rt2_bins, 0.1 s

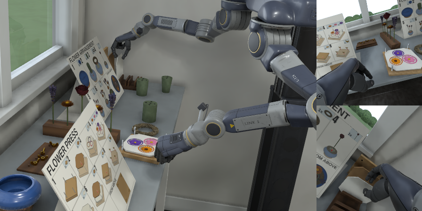R 517 -666 155, 13 -3 -99, 97 -22 13, 22, tips 15 28 124, 24 66 125, 6 65 125, -10 40 66, -22 39 60. L 360 233 73, 4 -40 -92, -100 6 -7, 0, tips 14 -38 125, 16 -55 126, 6 -43 74, -10 -40 66, -22 -39 60. Base. Camera 534 1426 730, -10 -92 -37, -99 8 9

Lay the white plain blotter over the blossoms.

0 128 128 128 128 128 128 196 128 128 128 128 128 128 128 128 128 128 128 128 128 128 128 128 128 128 128 128 128 255 128 128 128 128 128 128 128 128 128 128 128 128 128 128 128 128 128 128
